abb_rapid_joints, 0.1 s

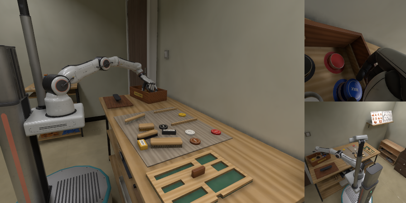R joints -32 66 37 -67 93 50, 780 287 61, -13 -15 -98, 76 -65 0, 28, tips 24 33 155, 23 100 157, 9 64 89, -14 60 80, -31 59 72. Torso joints 478. Base. Camera 203 -1056 440, 40 87 -29, 91 -41 1
MoveAbsJ [-31.8,65.9,36.9,-67.3,93.0,49.6], vmax, fine, tool0;
g_MoveTo 28.3;
Set_thumb [23.8,32.7,155.2];
Set_index [23.4,100.4,156.9];
Set_middle [8.7,64.2,89.2];
Set_ring [-14.0,60.1,79.6];
Set_little [-31.0,59.2,71.9];
Set_torso [477.5];
Set_base [0.0,0.0,0.0];

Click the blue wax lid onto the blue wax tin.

MoveAbsJ [-31.7,65.9,38.4,-66.7,91.1,51.4], vmax, fine, tool0;
g_MoveTo 13.0;
Set_thumb [24.2,44.8,151.3];
Set_index [25.4,88.1,152.6];
Set_middle [8.8,64.3,89.1];
Set_ring [-14.2,60.4,79.4];
Set_little [-30.4,59.2,71.7];
